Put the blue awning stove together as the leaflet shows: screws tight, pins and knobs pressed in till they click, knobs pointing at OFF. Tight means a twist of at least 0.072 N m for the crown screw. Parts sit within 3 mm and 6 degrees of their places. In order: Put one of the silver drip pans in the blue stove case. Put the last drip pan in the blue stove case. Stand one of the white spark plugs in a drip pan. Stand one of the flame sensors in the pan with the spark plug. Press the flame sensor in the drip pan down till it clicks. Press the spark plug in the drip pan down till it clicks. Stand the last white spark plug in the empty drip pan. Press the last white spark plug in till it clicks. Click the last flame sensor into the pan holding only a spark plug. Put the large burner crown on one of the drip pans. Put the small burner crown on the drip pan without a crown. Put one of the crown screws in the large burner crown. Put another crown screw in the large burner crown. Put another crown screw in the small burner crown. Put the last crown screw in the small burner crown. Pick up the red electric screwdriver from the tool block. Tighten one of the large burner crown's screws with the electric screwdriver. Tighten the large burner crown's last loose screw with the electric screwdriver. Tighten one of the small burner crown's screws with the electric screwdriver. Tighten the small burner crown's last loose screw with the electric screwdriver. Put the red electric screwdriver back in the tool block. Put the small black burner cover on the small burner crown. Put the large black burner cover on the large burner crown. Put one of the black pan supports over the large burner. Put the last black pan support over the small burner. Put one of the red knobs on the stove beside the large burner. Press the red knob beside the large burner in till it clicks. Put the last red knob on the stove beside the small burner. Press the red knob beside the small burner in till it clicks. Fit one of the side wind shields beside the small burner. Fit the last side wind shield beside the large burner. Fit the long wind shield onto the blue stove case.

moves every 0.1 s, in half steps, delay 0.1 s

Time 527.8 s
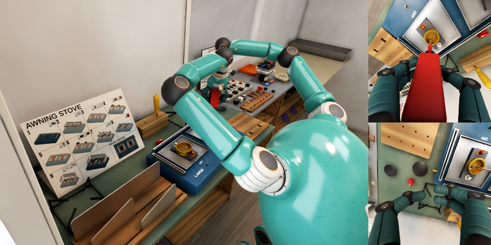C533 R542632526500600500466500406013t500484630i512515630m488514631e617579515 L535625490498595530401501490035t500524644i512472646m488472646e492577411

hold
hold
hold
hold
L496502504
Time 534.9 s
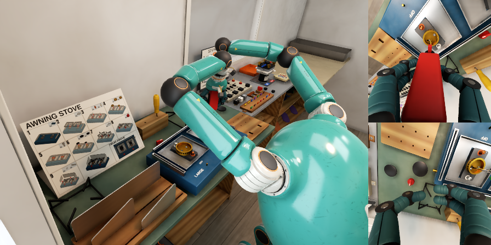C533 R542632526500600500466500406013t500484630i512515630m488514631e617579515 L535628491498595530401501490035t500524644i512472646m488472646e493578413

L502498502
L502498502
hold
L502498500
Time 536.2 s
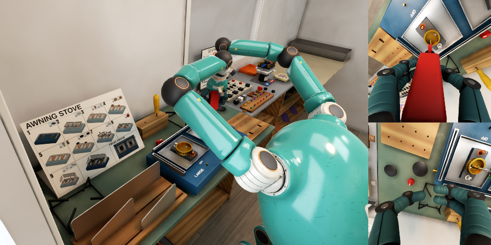C533 R542632526500600500466500406013t500484630i512515630m488514631e617579515 L535628492498595530401501490035t500524644i512472646m488472646e493578413

hold
L504498496
L506498496
L504498496
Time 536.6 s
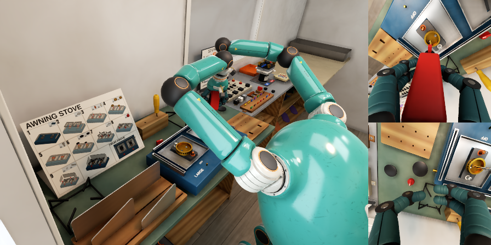C533 R542632526500600500466500406013t500484630i512515630m488514631e617579515 L536628491498595530401501490035t500524644i512472646m488472646e493578413

hold
L500498500
L502498502
L502498502
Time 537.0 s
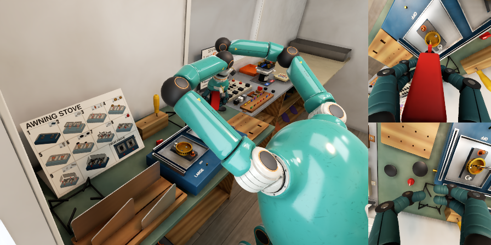C533 R542632526500600500466500406013t500484630i512515630m488514631e617579515 L536628491498595530401501490035t500524644i512472646m488472646e493578413

L502498502
hold
L502498502
hold
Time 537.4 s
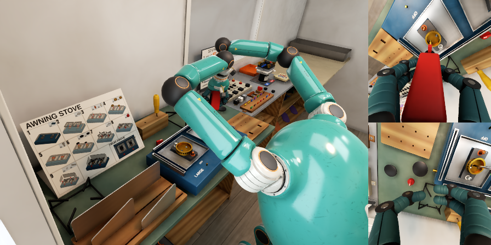C533 R542632526500600500466500406013t500484630i512515630m488514631e617579515 L537628491498595530401501490035t500524644i512472646m488472646e493578413

L502498502
hold
hold
hold
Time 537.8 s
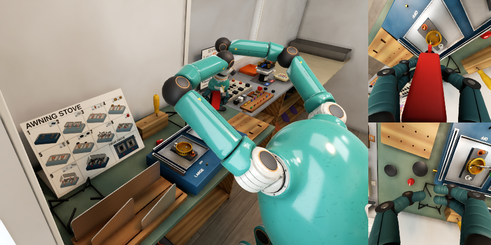C533 R542632526500600500466500406013t500484630i512515630m488514631e617579515 L537628491498595530401501490035t500524644i512472646m488472646e494578414

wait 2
L500492498
L498486498
L496484500
L492488504
L484490506
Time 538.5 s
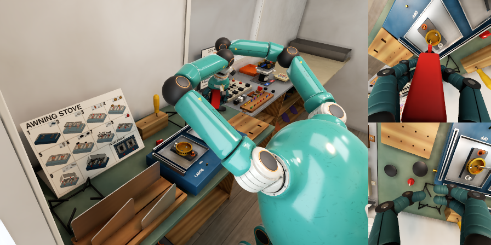C533 R542632526500600500466500406013t500484630i512515630m488514631e617579515 L536626491498595530401501490035t500524644i512472646m488472646e494577413

L480490508
hold
hold
L500498500
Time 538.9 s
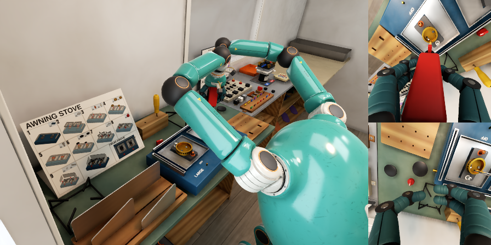C533 R542632526500600500466500406013t500484630i512515630m488514631e617579515 L533624493498595530401501490035t500524644i512472646m488472646e493578413

hold
hold
hold
L504500506
L508504510
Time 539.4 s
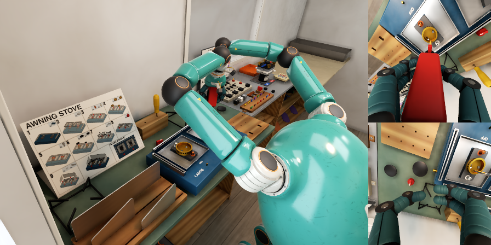C533 R542632526500600500466500406013t500484630i512515630m488514631e617579515 L533624493498595530401501490035t500524644i512472646m488472646e493578413

L506506508
L502506502
L500508500
L500508500
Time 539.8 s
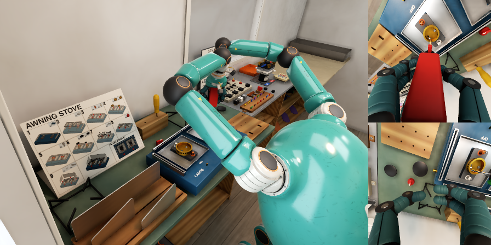C533 R542632526500600500466500406013t500484630i512515630m488514631e617579515 L534626494498595530401501490035t500524644i512472646m488472646e494578415

L500504500
hold
hold
L502498498
hold
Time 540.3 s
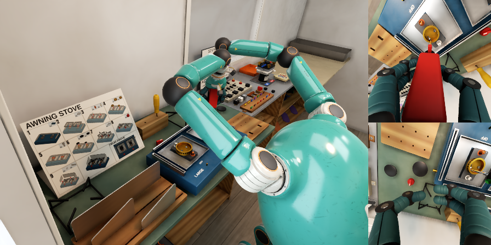C533 R542632526500600500466500406013t500484630i512515630m488514631e617579515 L534627494498595530401501490035t500524644i512472646m488472646e494579415

L504496498
hold
hold
L502496500
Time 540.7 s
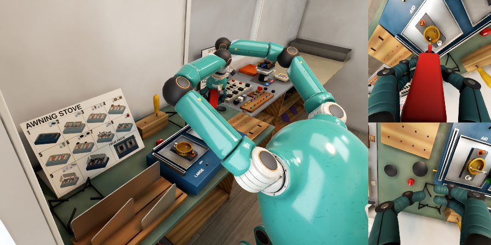C533 R542632526500600500466500406013t500484630i512515630m488514631e617579515 L535627494498595530401501490035t500524644i512472646m488472646e494579415

hold
L502496498
hold
hold
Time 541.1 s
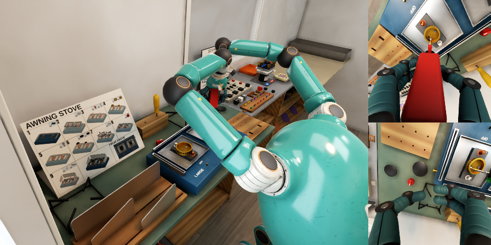C533 R542632526500600500466500406013t500484630i512515630m488514631e617579515 L535627494498595530401501490035t500524644i512472646m488472646e494578415

hold
hold
hold
L500498498
hold
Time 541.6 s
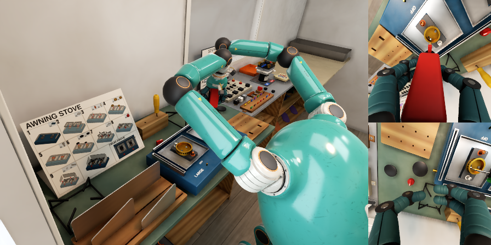C533 R542632526500600500466500406013t500484630i512515630m488514631e617579515 L535627494498595530401501490035t500524644i512472646m488472646e494578415

L502498498
L502496498
L502496498
hold
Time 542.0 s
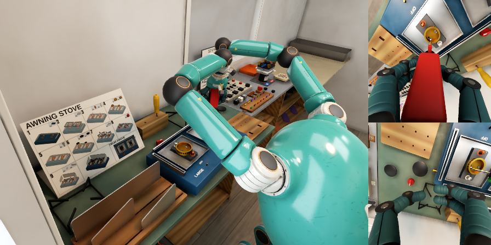C533 R542632526500600500466500406013t500484630i512515630m488514631e617579515 L535626494498595530401501490035t500524644i512472646m488472646e494578414

hold
hold
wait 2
L502498498
L502496498
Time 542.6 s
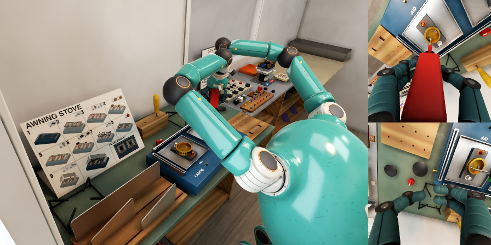C533 R542632526500600500466500406013t500484630i512515630m488514631e617579515 L535626494498595530401501490035t500524644i512472646m488472646e494578414

hold
L502496498
hold
L504498498
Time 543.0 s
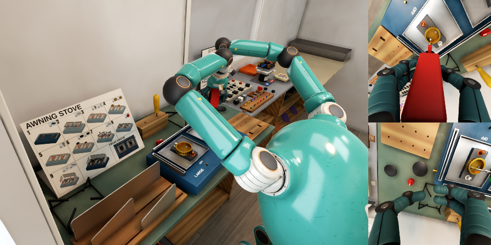C533 R542632526500600500466500406013t500484630i512515630m488514631e617579515 L536626493498595530401501490035t500524644i512472646m488472646e494578414

hold
L504498498
hold
L502498498
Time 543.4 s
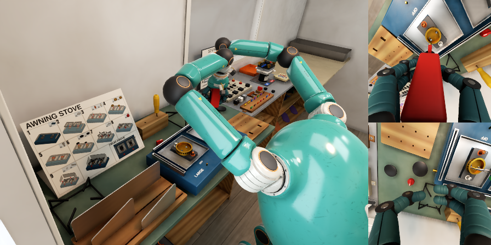C533 R542632526500600500466500406013t500484630i512515630m488514631e617579515 L536626493497595530401501490035t500524644i512472646m488472646e494578414

L502500498
L504500498
hold
L504498498
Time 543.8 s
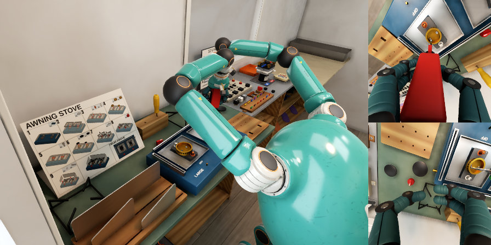C533 R542632526500600500466500406013t500484630i512515630m488514631e617579515 L537626493497595530401501490035t500524644i512472646m488472646e494578414

hold
hold
hold
hold
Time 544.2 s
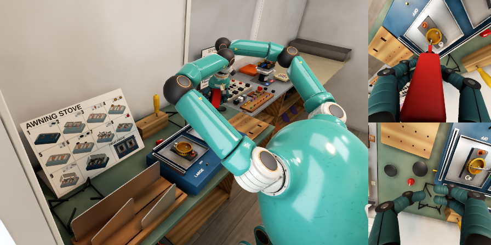C533 R542632526500600500466500406013t500484630i512515630m488514631e617579515 L537626493497595530401500490035t500524644i512472646m488472646e495577414

hold
L500500500
L498500502
hold
L498498502
L498498502
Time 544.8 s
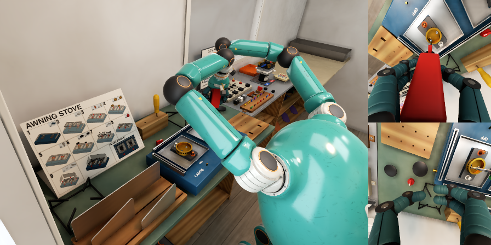C533 R542632526500600500466500406013t500484630i512515630m488514631e617579515 L537626493497595530401500490035t500524644i512472646m488472646e494578415

L498498502
hold
L500496500
hold
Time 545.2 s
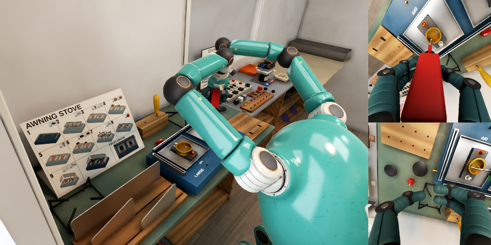C533 R542632526500600500466500406013t500484630i512515630m488514631e617579515 L536626493498595530401501490035t500524644i512472646m488472646e494578415

L500496498
L500496498
hold
hold
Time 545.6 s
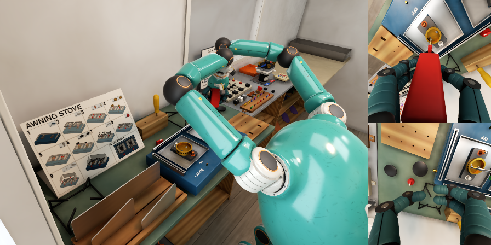C533 R542632526500600500466500406013t500484630i512515630m488514631e617579515 L536626493498595530401501490035t500524644i512472646m488472646e494578415

hold
hold
hold
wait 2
L502496498
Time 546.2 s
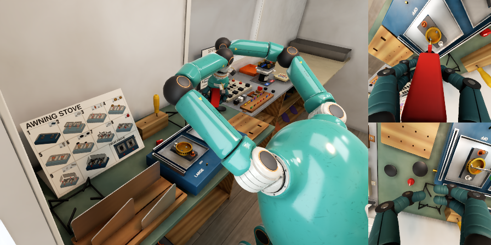C533 R542632526500600500466500406013t500484630i512515630m488514631e617579515 L536626493498595530401501490035t500524644i512472646m488472646e494578415

hold
L502496498
L502498498
L502498498
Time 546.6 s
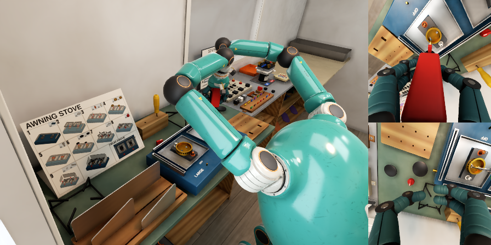C533 R542632526500600500466500406013t500484630i512515630m488514631e617579515 L537625493498595530401501490035t500524644i512472646m488472646e495578414

hold
L502498498
hold
L502498498
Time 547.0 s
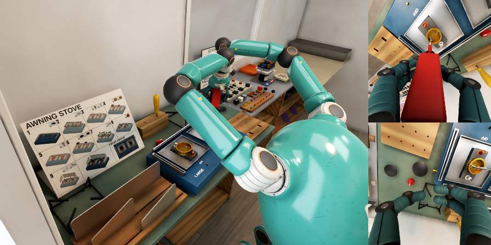C533 R542632526500600500466500406013t500484630i512515630m488514631e617579515 L537625493498595530401501490035t500524644i512472646m488472646e495577414

hold
hold
hold
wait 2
L500496498
